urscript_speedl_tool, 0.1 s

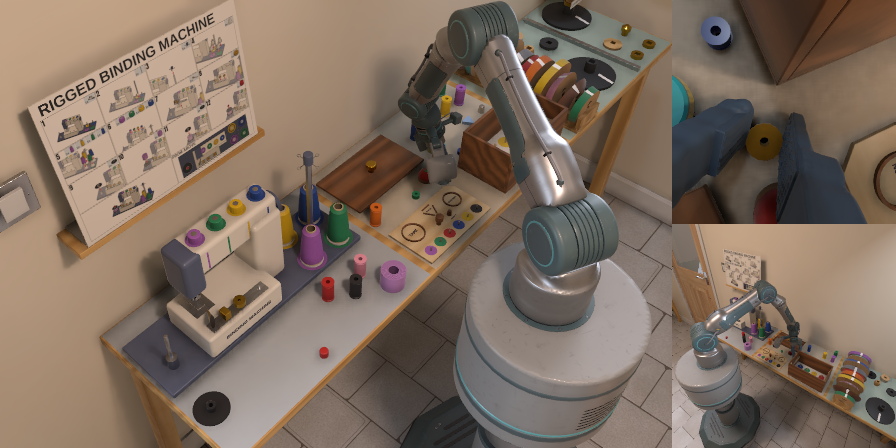R 289 1323 1410, 37 93 4, 15 -2 -99, 24. Base. Camera 1341, 0 74 68, 100 0 0

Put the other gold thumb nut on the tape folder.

speedl(in_tool([0.022, 0.020, -0.088, 0.02, 0.00, -0.09]), a=5)
rq_move(211)
set_base([0.000, 0.000, 0.00])
